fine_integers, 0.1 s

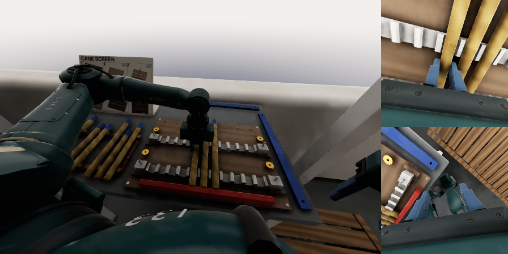R 304 -251 137, 0 1 -100, -41 -91 -1, 61. L 403 125 30, -1 0 -100, 25 -97 0, 20. Base. Head 22 42. Camera 107 31 424, 69 28 -67, 37 -93 0
30445,-25054,13750,-30590,6637,38,6142,40263,12548,3016,31149,4023,-81,2002,0,0,0,3816,7322

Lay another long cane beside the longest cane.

30424,-25066,13763,-30590,6636,37,6142,40175,12501,3017,31235,4028,-133,3502,1,14,3,3807,7322
